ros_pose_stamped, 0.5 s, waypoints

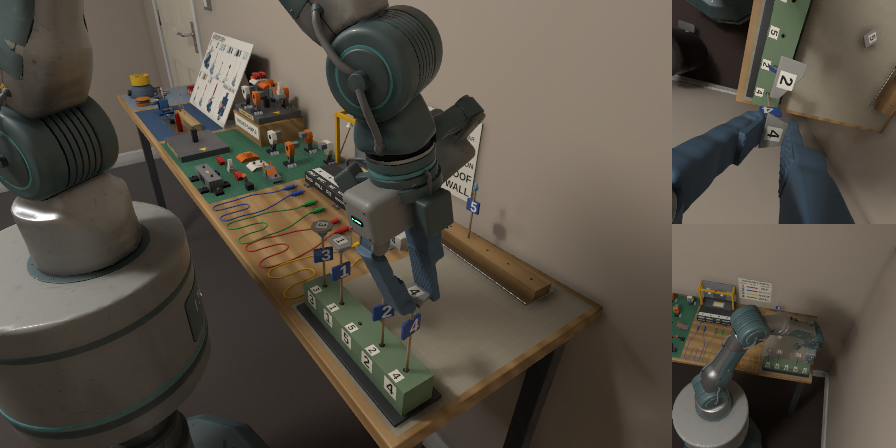R 447 -306 1000, 21 -3 -98, 94 29 19, 22. Base. Camera 260 -640 1313, 22 83 -52, 96 -27 -2
pose: {position: {x: 0.4472, y: -0.3057, z: 1.0004}, orientation: {x: 0.592, y: 0.799, z: 0.050, w: 0.093}}
gripper: {position: 0.0215}
base: {forward: 0.0000, left: 0.0000, turn_left: 0.000}

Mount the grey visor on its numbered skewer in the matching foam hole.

pose: {position: {x: 0.4481, y: -0.3056, z: 0.9741}, orientation: {x: 0.591, y: 0.799, z: 0.050, w: 0.094}}
gripper: {position: 0.0000}
